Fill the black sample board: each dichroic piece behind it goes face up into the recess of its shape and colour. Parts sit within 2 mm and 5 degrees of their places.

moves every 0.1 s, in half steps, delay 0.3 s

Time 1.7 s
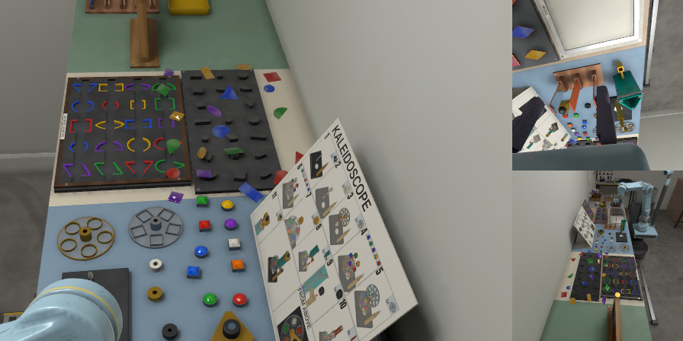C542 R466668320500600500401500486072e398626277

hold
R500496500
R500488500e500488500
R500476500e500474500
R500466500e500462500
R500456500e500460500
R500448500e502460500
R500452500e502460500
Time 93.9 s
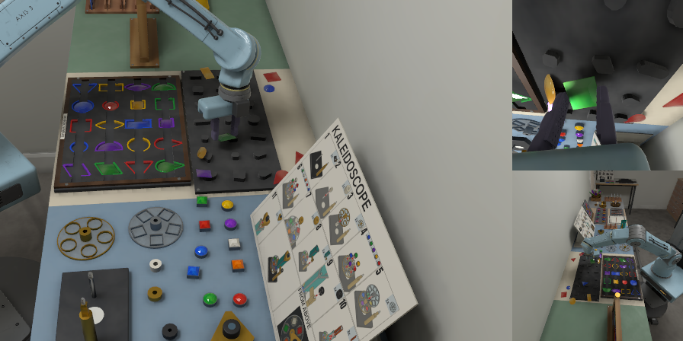C542 R503708507499599488587507549036e433621524

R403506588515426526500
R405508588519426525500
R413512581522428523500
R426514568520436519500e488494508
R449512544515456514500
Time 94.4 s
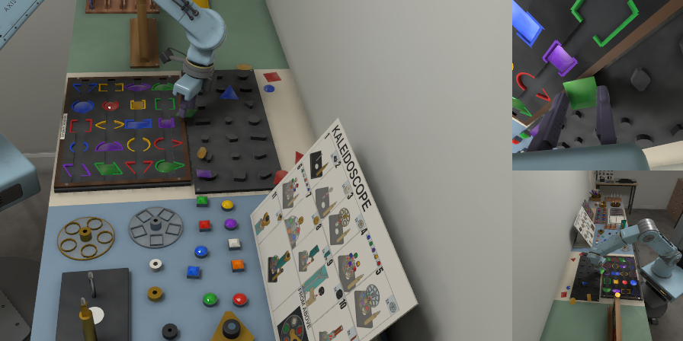C542 R477709531482598493530512595037e422611525

R473506523509476508500
R492504510
R499502504
R500500500500500500500
hold
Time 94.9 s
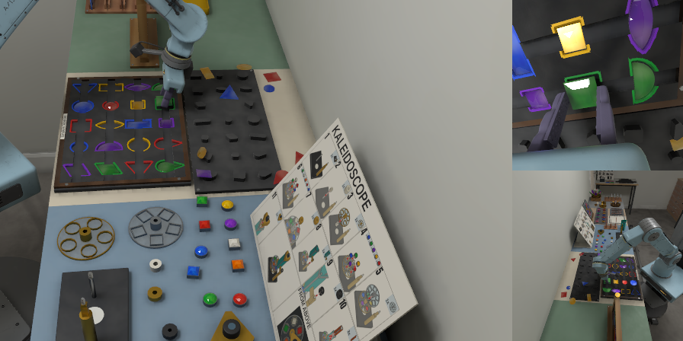C542 R463712544471596496486500599036e419609526

hold
R502504500
R502508500
R502510500
R500508500
R502506500
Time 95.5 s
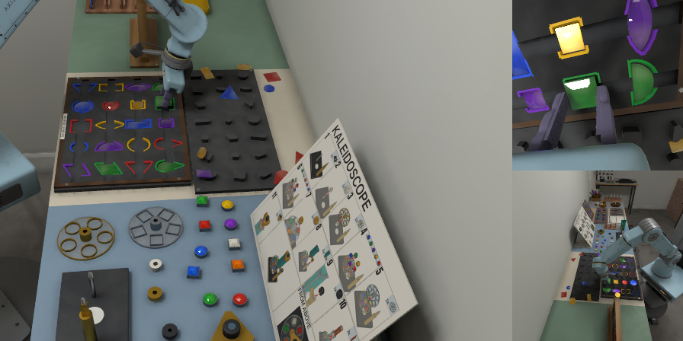C542 R463712544471596496486500599036e420609527

R506506501
R504506501
R498506500
hold
hold
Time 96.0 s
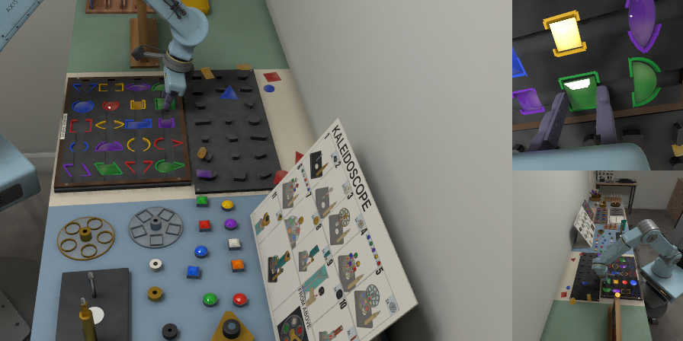C542 R464714544471596496487500599036e421611527

R500500500
hold
R500500500500500500510
R500500500500500500504
R500498500
R500492502
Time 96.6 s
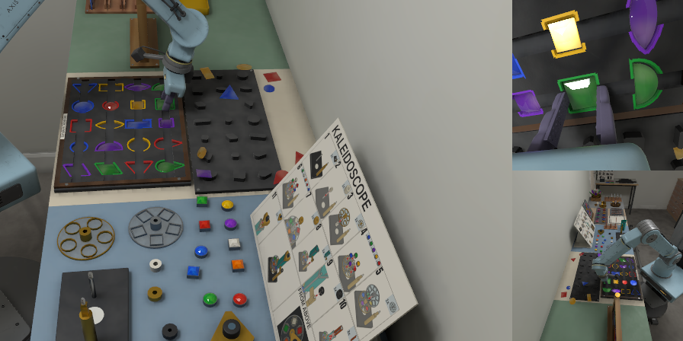C542 R463715544471596496486500599036e421611527

R500484502
R502476502
R507472506500498498505
R522478523504488493500
R541486546505476487500
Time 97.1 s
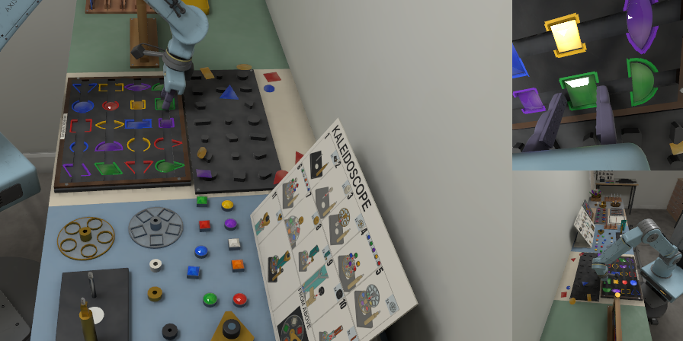C542 R463713544471596496486500599041e420610527

R564494571506466481500
R581498589507458477500
R588502597505456477500
R589504599503456476500
R584506594501458478500
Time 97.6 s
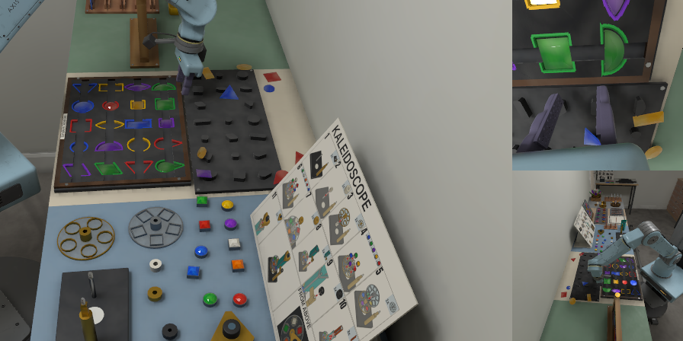C542 R474708556483598496467499594046e420612530

R581508589501460478500
R573510579498462479500
R563510569498466483500
R553510559497472485500
R537510539499480487500
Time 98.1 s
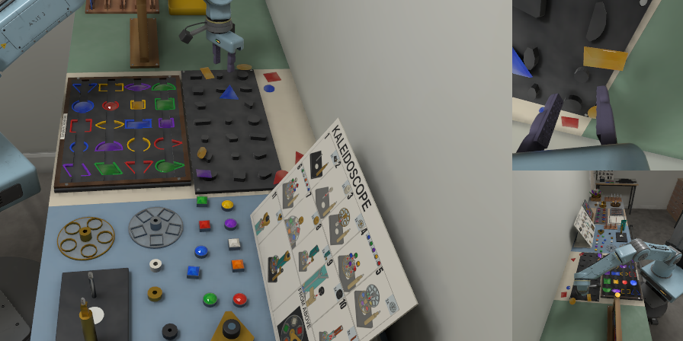C542 R497709581506600494433508574046e428631541

R522508523500488492500
hold
hold
R500498500500500500500
hold
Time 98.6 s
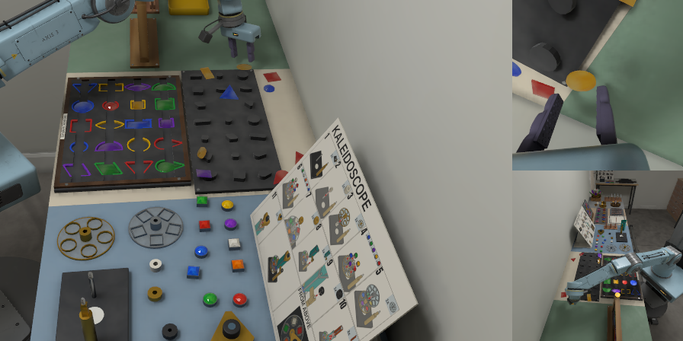C542 R508711593517598494421517559046e433650548

hold
R502510498
R505522497502500498500
R505526497
R502520498
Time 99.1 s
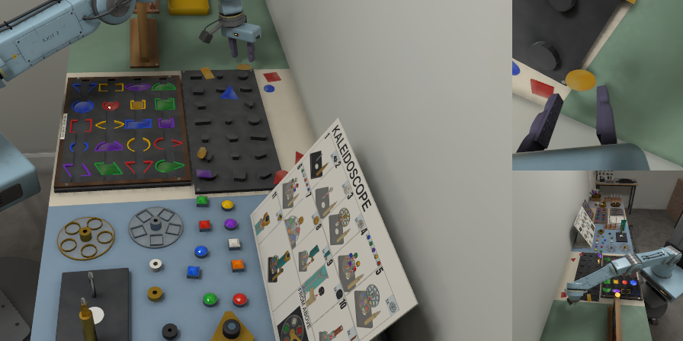C542 R508711593517598494421517559046e434651548

R502516500
R502510498
hold
hold
R498500502500500500492
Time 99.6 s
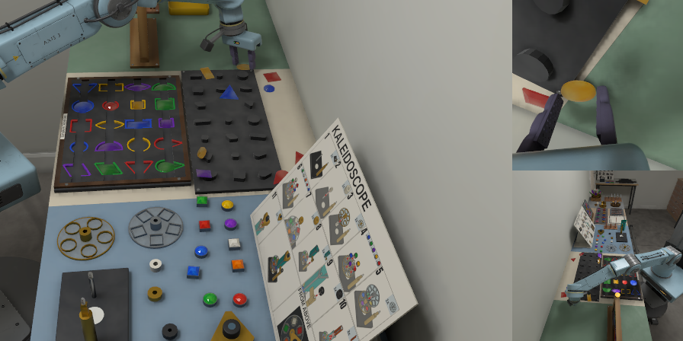C542 R509717592518598495421517559046e434653548

hold
R500500500
R500500498500500500494
hold
R500500500
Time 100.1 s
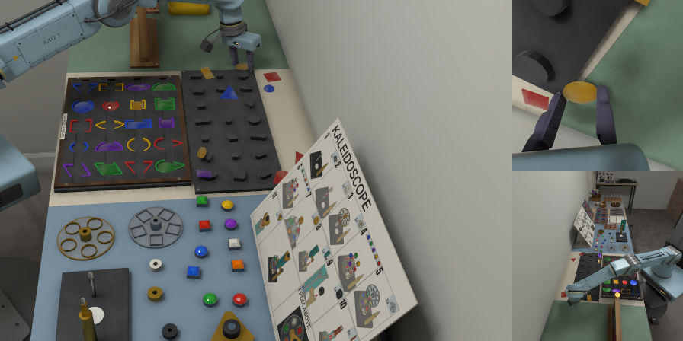C542 R509717592518598495421517559041e434653548

hold
hold
R500492500
R500482500
R498470498
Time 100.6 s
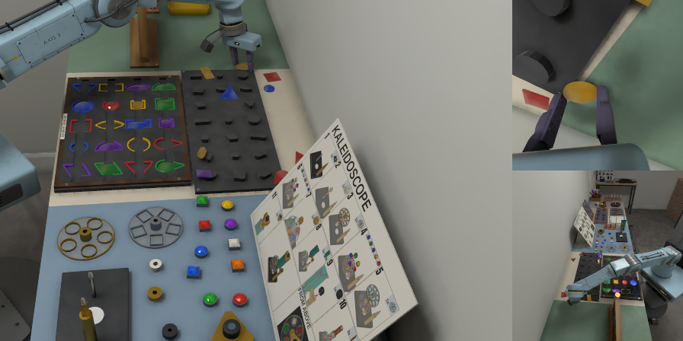C542 R509717592518598495421517559040e434653548

R495468493500502500500
R487472477502506500500
R476482460502512498500
R468488450504514499500
R460494440504516499500
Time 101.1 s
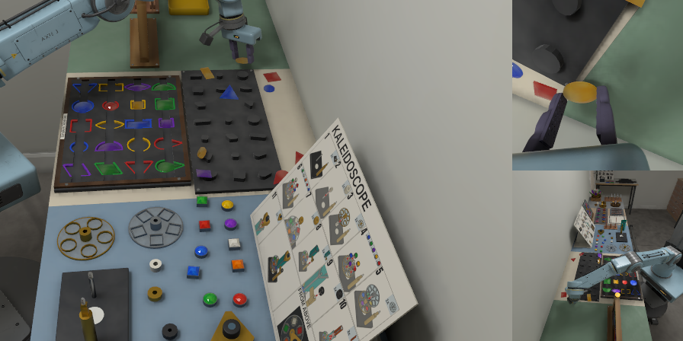C542 R508711591518598495422517560040e433649547

R458498431504516499500
R453500426504518499500
R446500417504522499500
R440500407507524497500
R436500400507524497500
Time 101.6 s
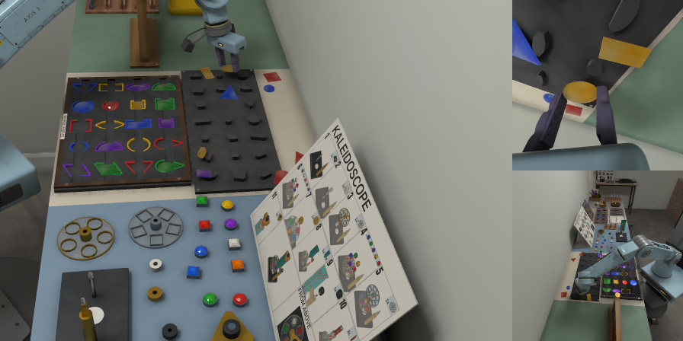C542 R498709575519598497431515571040e426626540

R433500395506524499500
R431500393508526500500
R433500393508526500500
R433502395508526500500
R433502395508526500500
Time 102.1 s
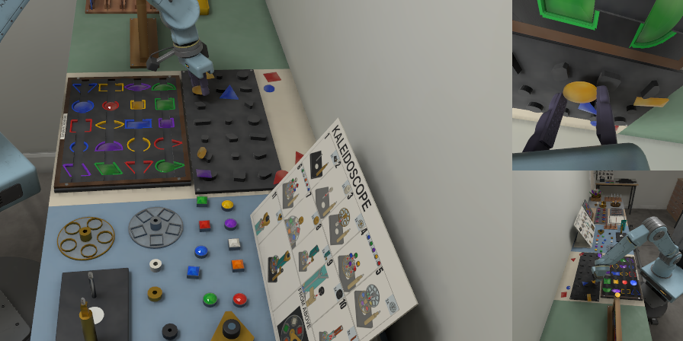C542 R481709549521598499450511586040e415606528

R433504393508526500500
R434508398506524501500
R440510407506524501500
R449510422506522499500
R466510448506514499500
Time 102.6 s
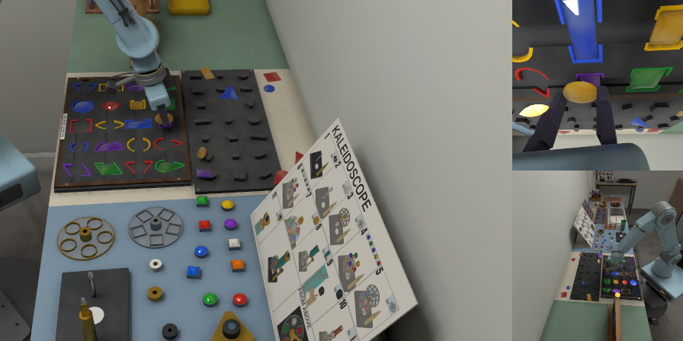C542 R462710520522597502473504596040e407593511

R483508474504506501500
R494504490
hold
hold
hold
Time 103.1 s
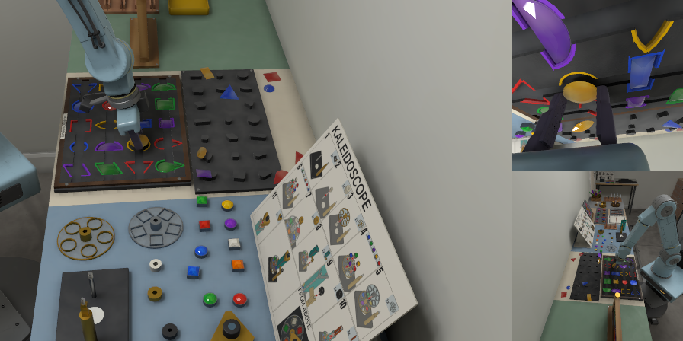C542 R453712505522597504486499599040e405590498

R500506500
R500510500
R500510500
R500510500
R500510500
R500508500
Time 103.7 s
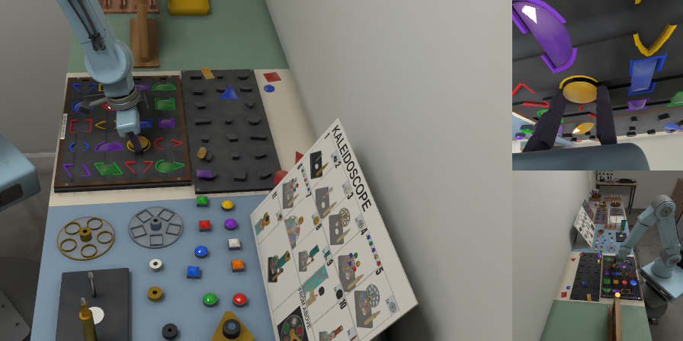C542 R453713505522597504486499599040e406590498

R500504500
hold
hold
R500502500500502500510
R500502500500502500504
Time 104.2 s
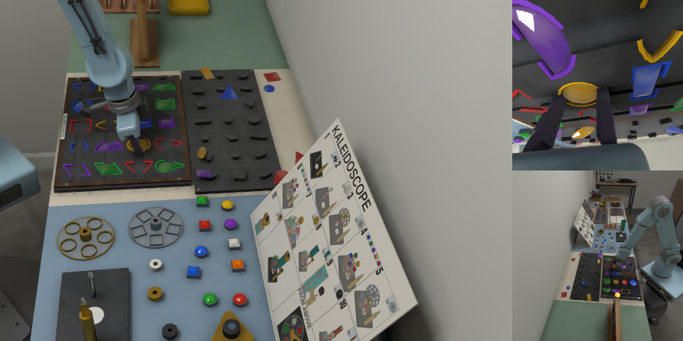C542 R452715505522597504486500599040e408591498

R500502500500500500500
hold
hold
hold
R501496504
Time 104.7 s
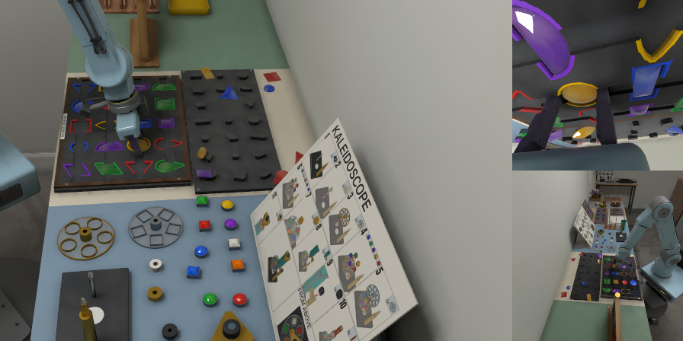C542 R452715505523597503487500599046e408591499

R501488504
R500476502
R500466502
R507466514505508503482
R518472532510520508500
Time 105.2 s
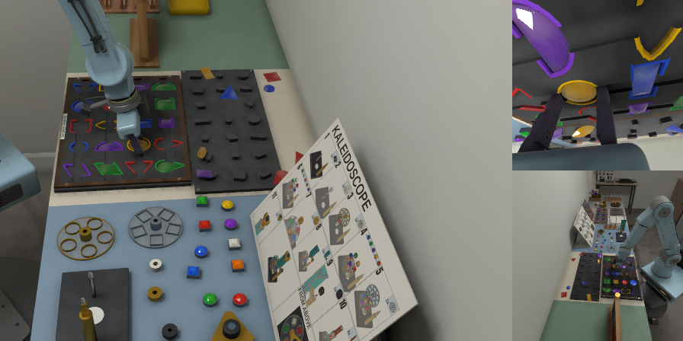C542 R453714505523597503487500599044e407591499

R532484558517532514500
R543494585523540517500
R550500601524546522500
R553500606524548524500
R555500606523548525500
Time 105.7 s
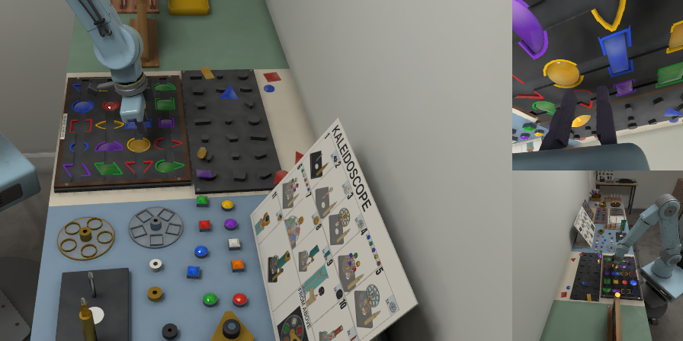C542 R456707512518598508501492600026e403589500

R555500606521548527500
R553500606518548529500
R552500608518548530500
R555502604516548532500
R555504606515546534500
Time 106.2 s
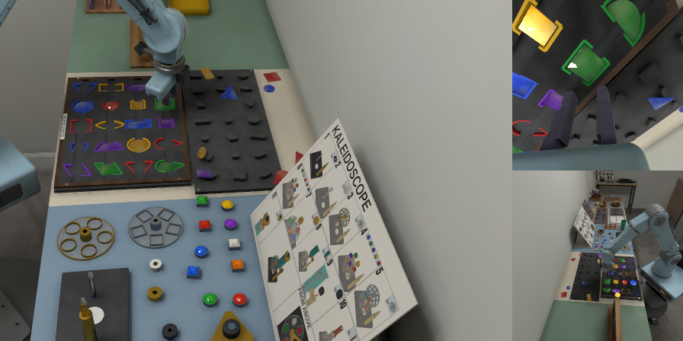C542 R471706541503597524547477585026e415599512

R552508601513544534500
R546510590511542533500
R538510570508534528500
R522510540506520518500
R511506517505510507500
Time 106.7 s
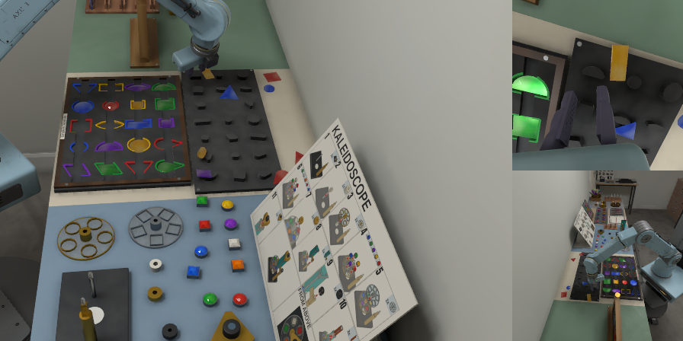C542 R485707570488591540584488553026e427616526

hold
R500500500500500500500
hold
hold
R500512498
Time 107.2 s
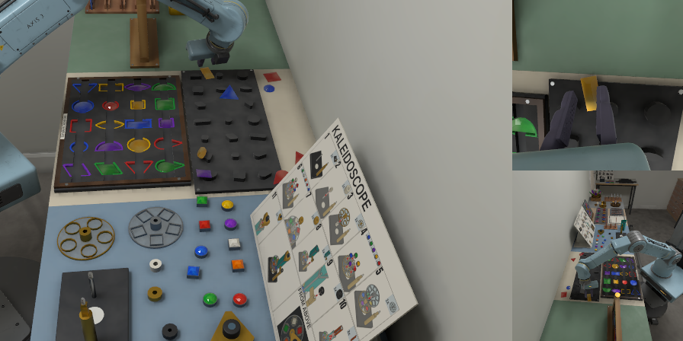C542 R491709580482586547593500536026e433627530

R500522498
R500526498
R500520498
R500516498
R500510500
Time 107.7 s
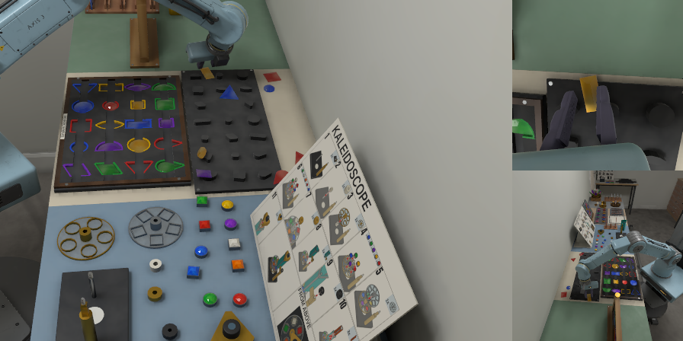C542 R491711580482586547593500537026e434628530

R500506500
hold
hold
R500500500500500500490
R500500500500500500490
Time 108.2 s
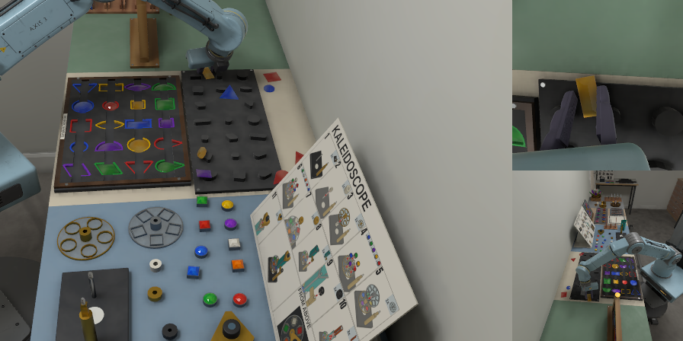C542 R491715580482586547593500537026e435629531

R500500500500500500495
R500500500500500500494
hold
hold
hold
hold
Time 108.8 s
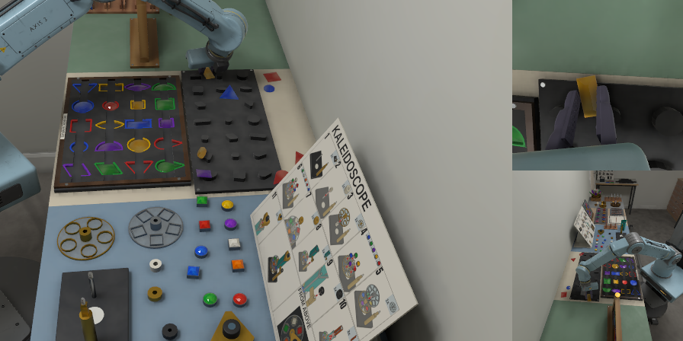C542 R491715580482586547593500537022e435629531

R502494500
R500484500
R500476500
R495474497498498500500
R483478486497486497500
R463484474495472495500
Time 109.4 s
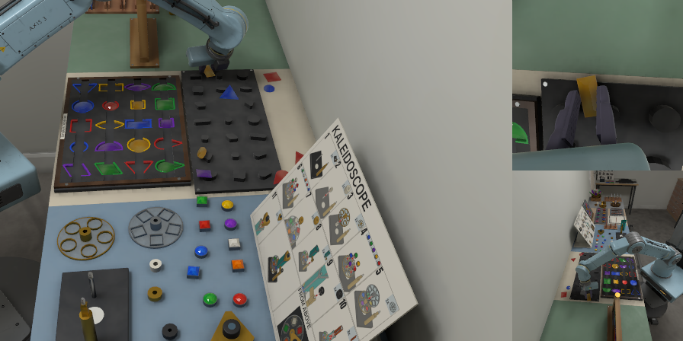C542 R491712580482586547593500537022e434629531

R436494455491456492500
R414500443490444492500
R401500440491438494500
R397502445492436498500
R392500452494436501500
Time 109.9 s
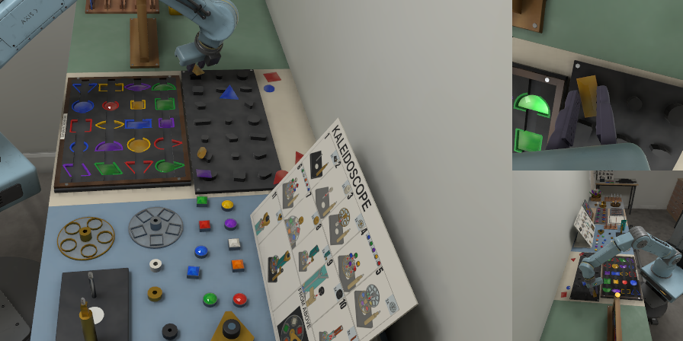C542 R480709572476590537581497559022e430621528

R390500460495436503500
R386504469499436506500
R386508477500436510500
R395508485499440512500
R408510490501446513500
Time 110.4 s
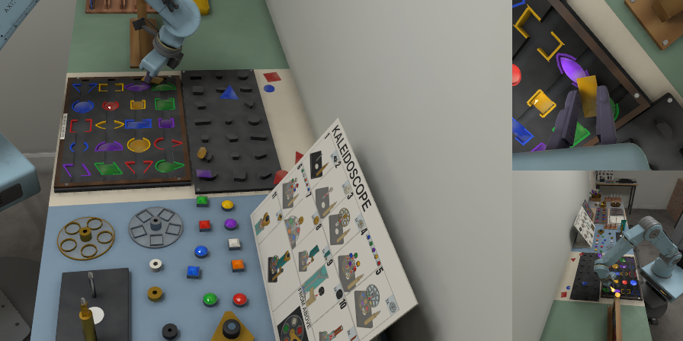C542 R451709559461591514534500594022e420608524

R438510495502462511500
R468508497501478506500
R488504499
hold
hold
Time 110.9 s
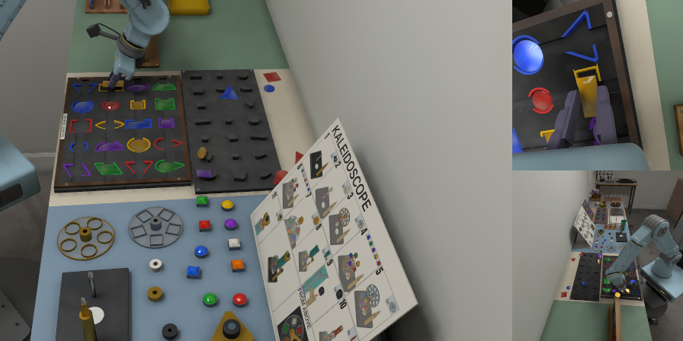C542 R429711556451587494489500599022e414604526

hold
R500506500
R502510500
R502512500
R500510500
R500508500
R500508500
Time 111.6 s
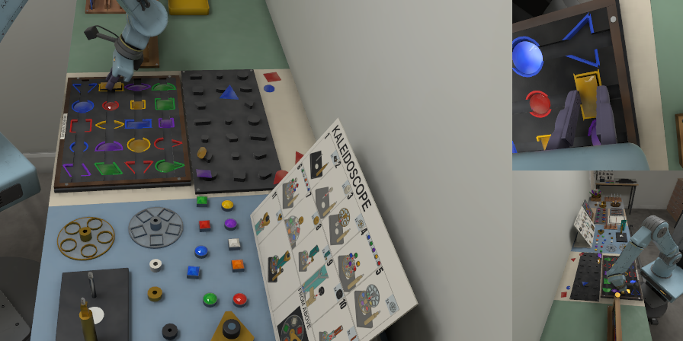C542 R428713556451587493486500599022e414605526

hold
hold
R500502500500500500510
R500502502500500500504
R500500502
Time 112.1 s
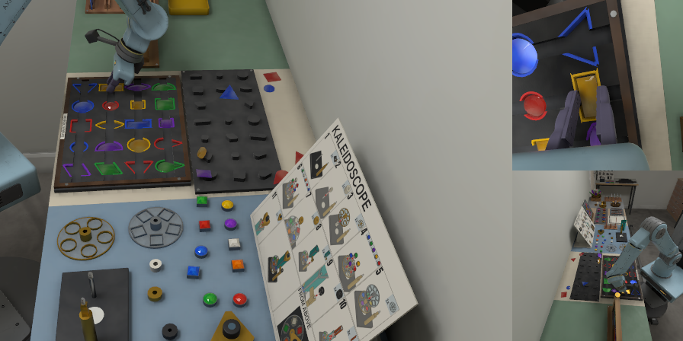C542 R428715556451587493487500599022e415606527

R500494502
R500484502
R502474500
R506470499502496498507
R527476500510480494500
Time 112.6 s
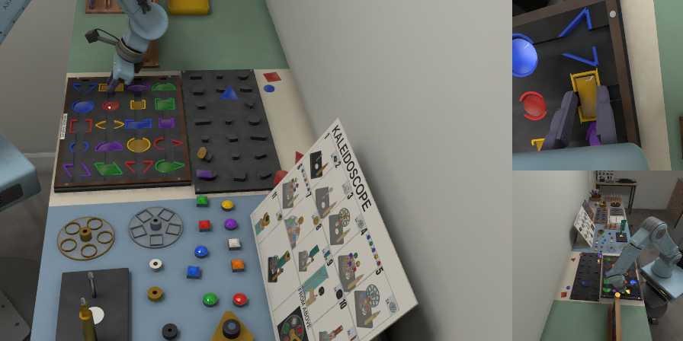C542 R428714557451587493487500599026e415606527

R553484503517460489500
R587494506522442484500
R609500507525430481500
R619502507523424480500
R623502508519420480500
